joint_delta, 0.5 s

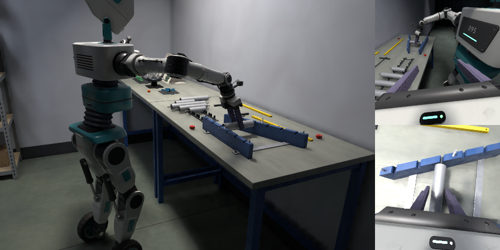R joints 40 97 -55 98 -98 53 29, 431 -595 63, 37 -14 -92, -36 -93 -1, 52. L joints 47 57 -25 113 -45 84 -40, 335 121 304, -25 -88 -41, -96 19 18, 128. Torso joints 386. Base. Camera -734 -1379 523, 68 66 -32, 70 -71 1

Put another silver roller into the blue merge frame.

R533479577553483616557500 L501499499499500500500500
